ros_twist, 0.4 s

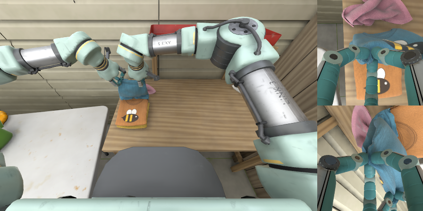R 583 94 208, 53 4 -85, -47 84 -26, 2, tips 0 -10 143, 9 4 142, -7 4 142. L 584 210 209, 53 -11 -84, 41 -84 36, 3, tips 0 10 143, 7 -4 142, -10 -2 143. Base. Head 0 48. Camera 105 2 539, 67 0 -75, 0 -100 0

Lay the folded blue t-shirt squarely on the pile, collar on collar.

right_twist: {linear: {x: -0.050, y: 0.002, z: -0.041}, angular: {x: 0.00, y: 0.00, z: 0.00}}
right_gripper: {position: 0.027}
right_thumb: {thumb_x: 0.000, thumb_y: 0.000, thumb_z: 0.000}
right_index: {index_x: 0.000, index_y: 0.000, index_z: 0.000}
right_middle: {middle_x: 0.000, middle_y: 0.000, middle_z: 0.000}
left_twist: {linear: {x: -0.051, y: 0.002, z: -0.041}, angular: {x: 0.00, y: 0.00, z: 0.00}}
left_gripper: {position: 0.028}
left_thumb: {thumb_x: 0.000, thumb_y: 0.000, thumb_z: 0.000}
left_index: {index_x: 0.000, index_y: 0.000, index_z: 0.000}
left_middle: {middle_x: 0.000, middle_y: 0.000, middle_z: 0.000}
cmd_vel: {linear: {x: 0.000, y: 0.000}, angular: {z: 0.000}}
head: {pan: 0.00, tilt: 0.00}
